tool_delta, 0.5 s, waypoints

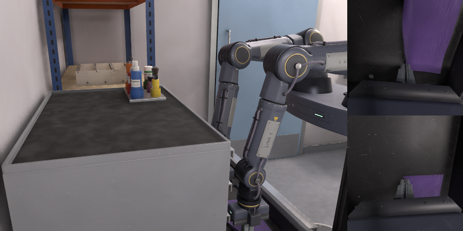R 164 618 966, 4 100 1, 97 -4 25, 2. L 222 618 745, 3 100 1, 97 -3 25, 2. Base. Camera 1216, 0 29 96, 100 0 0

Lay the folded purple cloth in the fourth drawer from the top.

R500493506504500500499 L500493505504501500499 B500500500
